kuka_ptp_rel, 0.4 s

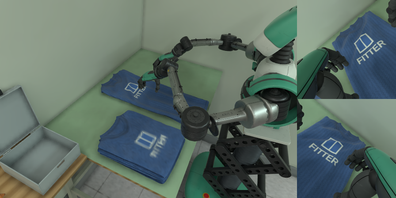R joints 83 43 -74 103 53 -70 57, 578 -91 144, 0 11 -99, 99 11 1, 65, tips 15 7 125, 21 87 125, 4 86 125, -13 87 122, -28 89 109. L joints 82 41 -73 102 52 -71 56, 576 83 139, 0 -10 -100, -99 13 -1, 64, tips 15 -7 124, 21 -87 126, 4 -86 125, -13 -87 122, -28 -89 109. Torso joints 233. Base. Camera 254 922 792, 28 -72 -63, -91 -42 8

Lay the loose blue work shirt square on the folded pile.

R: PTP_REL {A1 0.02, A2 -0.08, A3 -0.02, A4 -0.06, A5 -0.02, A6 -0.03, A7 0.01}
L: PTP_REL {A1 -0.02, A2 0.05, A3 0.01, A4 -0.01, A5 0.03, A6 0.06, A7 -0.04}
SET_base({forward -0.5, left 0.5, turn_left -0.67})
